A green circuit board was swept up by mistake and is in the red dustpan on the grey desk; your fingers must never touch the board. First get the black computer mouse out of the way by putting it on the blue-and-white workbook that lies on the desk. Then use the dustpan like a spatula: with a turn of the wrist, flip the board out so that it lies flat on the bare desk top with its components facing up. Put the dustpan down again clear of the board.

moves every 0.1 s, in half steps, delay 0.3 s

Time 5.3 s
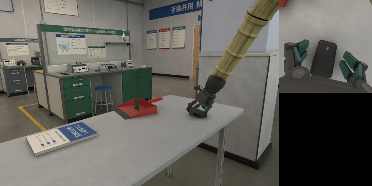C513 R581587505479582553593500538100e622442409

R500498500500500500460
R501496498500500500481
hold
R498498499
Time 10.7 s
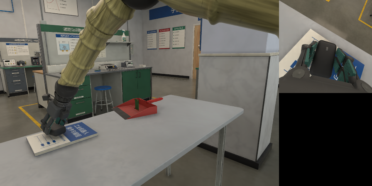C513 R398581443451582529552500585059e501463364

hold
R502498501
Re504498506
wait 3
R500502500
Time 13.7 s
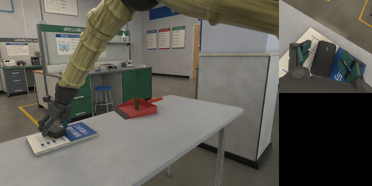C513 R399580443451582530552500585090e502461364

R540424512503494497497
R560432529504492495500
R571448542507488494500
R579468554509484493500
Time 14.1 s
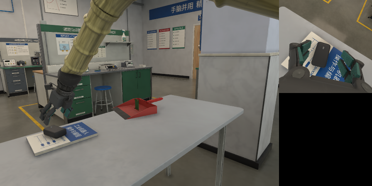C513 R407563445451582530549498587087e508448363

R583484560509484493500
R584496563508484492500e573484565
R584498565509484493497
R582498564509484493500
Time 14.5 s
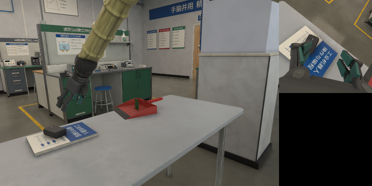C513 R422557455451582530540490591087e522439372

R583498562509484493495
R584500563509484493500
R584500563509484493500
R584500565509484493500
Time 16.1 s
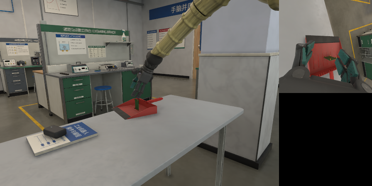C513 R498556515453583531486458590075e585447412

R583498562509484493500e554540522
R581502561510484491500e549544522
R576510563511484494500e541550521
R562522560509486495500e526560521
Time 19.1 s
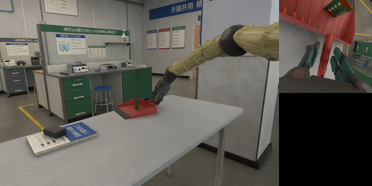C513 R522583551454583532461449577045e589495426

R500496500500502500488
hold
R499498497
hold
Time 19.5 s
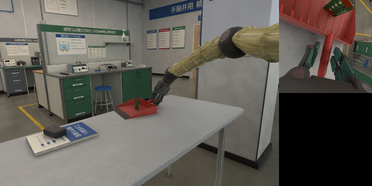C513 R522584551454583533462449577043e589495426

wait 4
R500498500
hold
hold
hold
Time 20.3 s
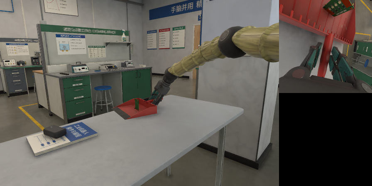C513 R522584551454583533462449577033e589495426

R500500496
R501504492
R506504485500498500500
R510500480500496500500
R515498474500496500500
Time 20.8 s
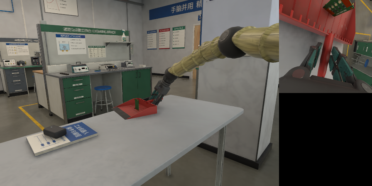C513 R522584551454583533462449577033e589494426

R517498468500496500500
R522496462500496500500
R526496457500494500500
R527496450500492500500
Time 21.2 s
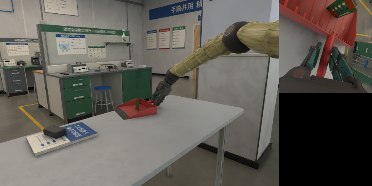C513 R525584546454583532460448576033e596487426

R528498449498492499500e559468492
R528498447498492499500e558470491
R529498449498492499500
R526498452500492500500
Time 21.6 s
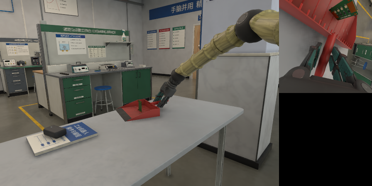C513 R531584537452582531457448574034e609478425

R523498455500492500500
R522498462498492499500
R517498468
R514498476499496497500
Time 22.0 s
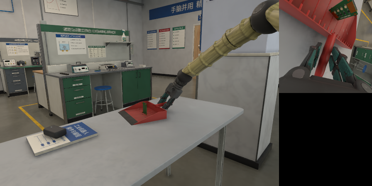C513 R537584526450582528454448572034e620472422

R510498480501496498500
R505498487
hold
hold
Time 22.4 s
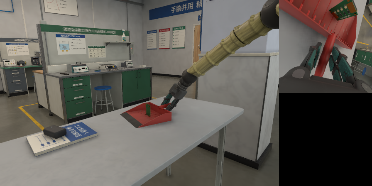C513 R541584520450583526451448570034e625469421

R498498499493500497511
R501498498485502494500
R501500498480506492500
R501500498476506490500
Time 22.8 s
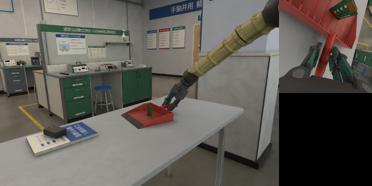C513 R542584519450584524450450571035e624469421

R501500498472506489500
R501500498472508489500
R499500497472508489500
R499500497472508489500
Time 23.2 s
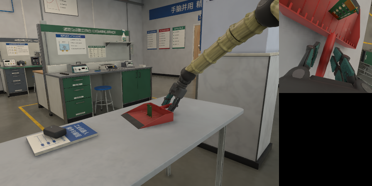C513 R542584519456589512451465579044e614469422

R501500498476506490500
R501498498478504491500
R501498498482504492500
R499500497487504495500
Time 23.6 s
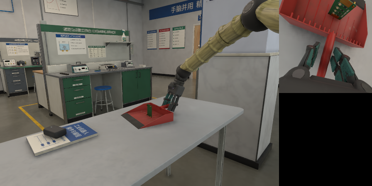C513 R542584518464593495454487588044e603474424

hold
hold
hold
R498498499500500500460
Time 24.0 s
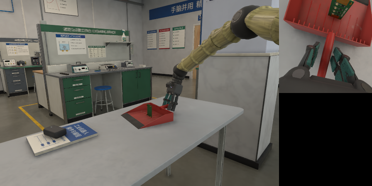C513 R542585518469594485456500590044e598479425

R498498499500500500460
R500498500500500500460
R501498498500500500468
hold
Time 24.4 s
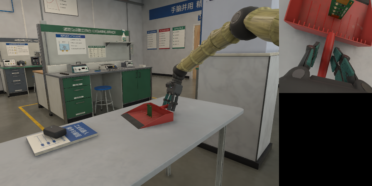C513 R542585518469594485456500590032e598479425

hold
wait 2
R494478498504500491500e492478494
R490456494508500482500e479450487
R482434491512500477500
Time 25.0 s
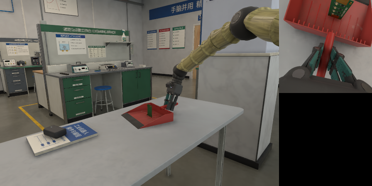C513 R542585518469594485456500590021e598479425

R477422486513500473500
R472416484515500469500
R467418484515500469500
R464422483515500469500
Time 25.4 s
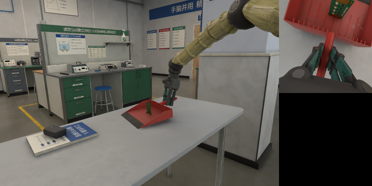C513 R540573517484598493456500590021e591465420

R462426482513500469500
R456430480513500469500
R452430476515500469500e414462452
R448432474515500469500
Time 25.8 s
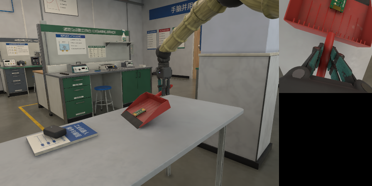C513 R532556513508600504456500590021e573450411

R446438473515500469500
R440446471513500469500
R437450470513500469500
R436454467515500469500
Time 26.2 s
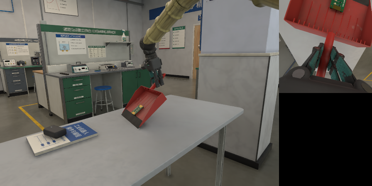C513 R522543508531594515456500590021e554443399

R433456468515500469500
R435464469513500469500
R439472470511500472500e431532463
R450478475511500479500e449526472
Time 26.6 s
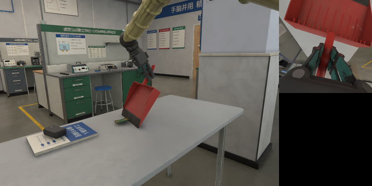C513 R508533501551582525456500590021e534445388

R463484480509500484500
R480490490
R493496497501500498500
hold
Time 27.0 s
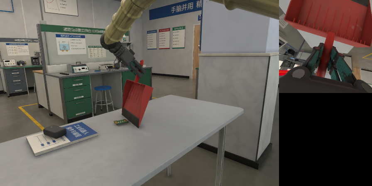C513 R497528496565569532456500590021e521451381

hold
R513488505
R530480512499500502500
R548482520498500506500
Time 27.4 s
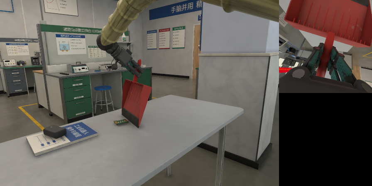C513 R496528496565569532456500590021e520452380

R560492527497500507500
R569510533495500511500
R576528536492500514500
R580536537489498521500e578480547
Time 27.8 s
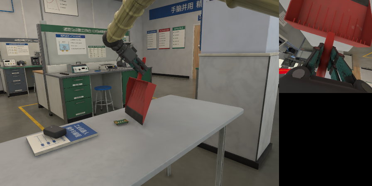C513 R508525501562572531456500590021e526447383

R578538536486500529500e597478553
R575540533484500533500
R570544531484500534500
R564550528484500534500
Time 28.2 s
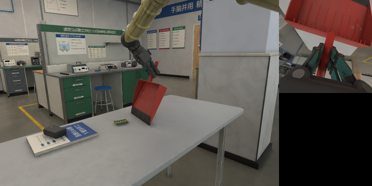C513 R523533509551582525456500590021e543443393

R562556528484500533500
R558562526484500533500
R552566526484500534500
R549570522484500534500
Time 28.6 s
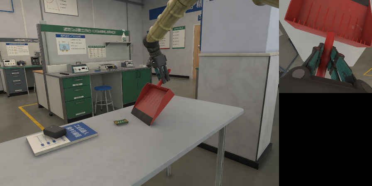C513 R537544516528595513456500590021e565444405

R545572521484500533500e597564544
R538574518486500533500
R534578516486500533500
R528574511486500529500
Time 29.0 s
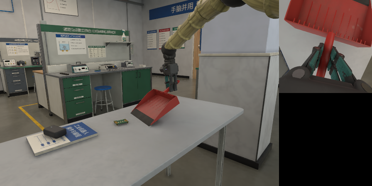C513 R548560521502600501456500590021e586456416

R520566508488500525500
R513554505491500522500
R508544501492500518500
R506532502495500513500
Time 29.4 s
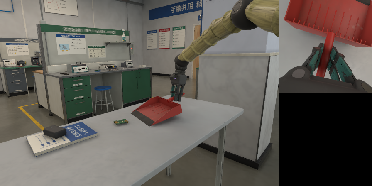C513 R555576525480597489455501590021e599474424

R504520502496500509500
R503508499
hold
R499498497
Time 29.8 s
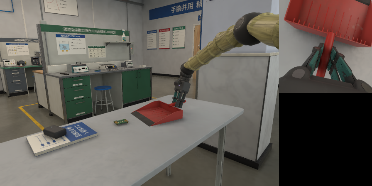C513 R557584526469594484455500590021e603485426

hold
hold
hold
R498498499502500501533
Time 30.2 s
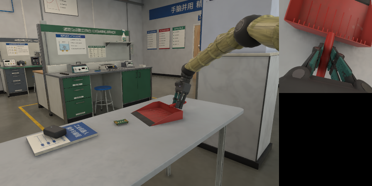C513 R557585525469594484456500590021e603486426

hold
hold
hold
hold
hold
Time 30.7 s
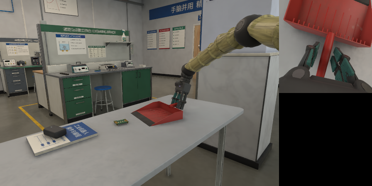C513 R557585525469594485456500590055e603485426

R503490499500500500507
R506474500
R508456501502500501520
R512444498504500502500
R516434493509500504516e552440485
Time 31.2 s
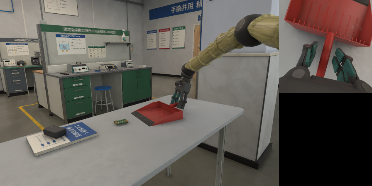C513 R558582526469594485456500590062e604484426

R516432487517500507500e590432476
R515436478522500509511e612436470
R510446471525500512500e617444464
R503456467527500513508
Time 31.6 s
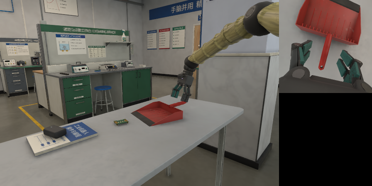C513 R561569525466594492456491589089e616471422

R502462468527500513500
R503468471525500512505
R502472473521500511500
R503478477516500509500
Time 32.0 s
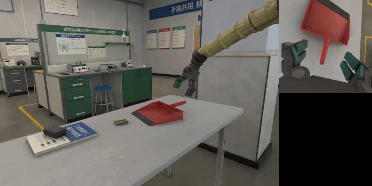C513 R562559519457589511458469585105e639460414

R502484486510500506500
R502488490507500505500
R500494494
R499496497502500501500
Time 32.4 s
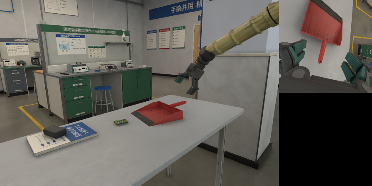C513 R563554514450584523461455580109e650456409

hold
hold
hold
hold
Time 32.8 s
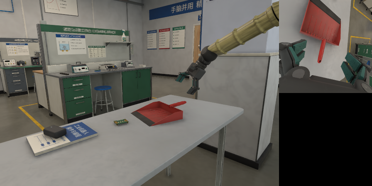C513 R563554514449583525461453579109e652455408

hold
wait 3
R497498497
hold
hold
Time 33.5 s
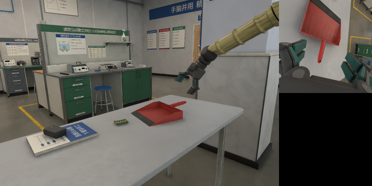C513 R563554514449583524461453579109e652455408

hold
hold
hold
hold
hold
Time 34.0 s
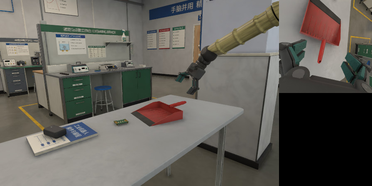C513 R563554513449583525461453579109e652455408

hold
hold
hold
hold
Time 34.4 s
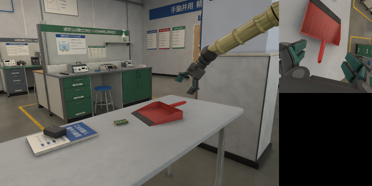C513 R563554513449583524461453579109e652455408

hold
hold
hold
hold
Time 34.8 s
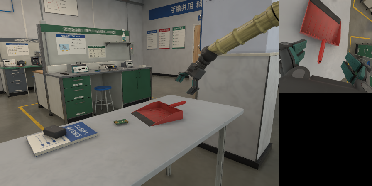C513 R563554513449583524461453579109e652455408

done
